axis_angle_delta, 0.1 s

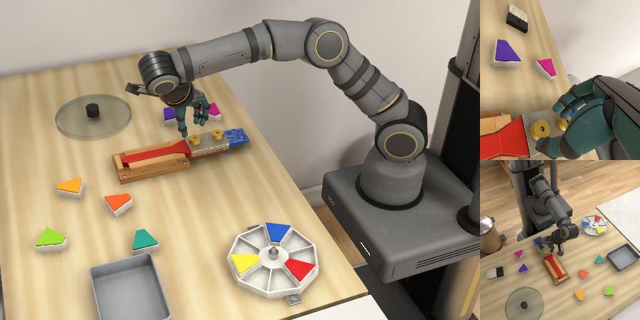R 458 -177 79, 0 0 -100, -78 -62 0, 37, tips 13 14 105, 18 64 105, 3 65 105. Base. Camera 733 853 843, -27 -73 -63, -94 35 0

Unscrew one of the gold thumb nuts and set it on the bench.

position: -0.3 0.0 -2.7; rotation: 0.68 -0.73 -0.05 0.1; gripper: 3.4; thumb: 0.0 0.4 0.0; index: 0.0 -0.2 0.0; middle: 0.0 -0.2 0.0
